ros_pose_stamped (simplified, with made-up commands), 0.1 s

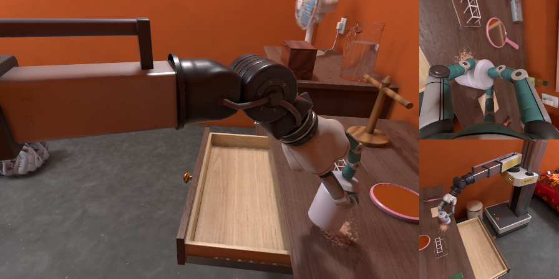R 874 341 121, 68 27 -68, 64 -68 37, 39, tips 0 -36 146, 4 3 140, -35 22 146. Camera 678 -44 388, -8 87 -48, 99 10 2
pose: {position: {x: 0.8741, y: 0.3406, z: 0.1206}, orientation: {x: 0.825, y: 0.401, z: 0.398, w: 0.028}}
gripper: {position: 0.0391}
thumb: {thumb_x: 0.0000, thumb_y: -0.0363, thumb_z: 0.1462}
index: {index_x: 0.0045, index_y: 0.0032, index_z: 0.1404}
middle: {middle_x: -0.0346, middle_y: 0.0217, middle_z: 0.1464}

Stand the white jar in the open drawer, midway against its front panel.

pose: {position: {x: 0.8551, y: 0.3585, z: 0.1236}, orientation: {x: 0.830, y: 0.387, z: 0.400, w: 0.037}}
gripper: {position: 0.0244}
thumb: {thumb_x: 0.0000, thumb_y: -0.0177, thumb_z: 0.1403}
index: {index_x: -0.0009, index_y: 0.0012, index_z: 0.1375}
middle: {middle_x: -0.0155, middle_y: -0.0003, middle_z: 0.1374}
